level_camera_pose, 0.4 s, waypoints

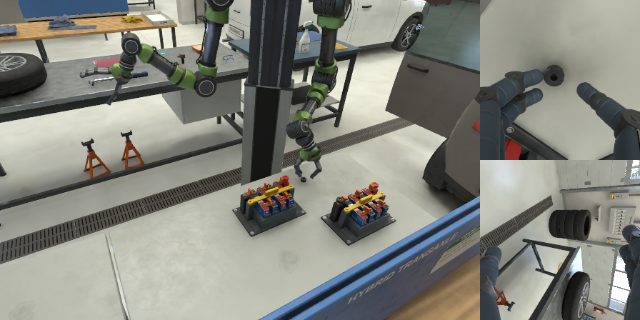R -576 522 1176, -83 47 -28, -45 -88 -16, 126, tips 0 -75 146, 12 74 147, -12 74 147. L 327 863 1064, 0 100 0, 95 0 -32, 36, tips 0 27 146, 12 -26 146, -12 -26 146. Base. Camera 911, 2 60 80, 100 -3 0
R356631544417547472455412484126t500500500i500500500m500500500 L582716516500600500595500468036t500500500i500500500m500500500 B500500500

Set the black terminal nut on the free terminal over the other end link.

L580722516500600500596500471036
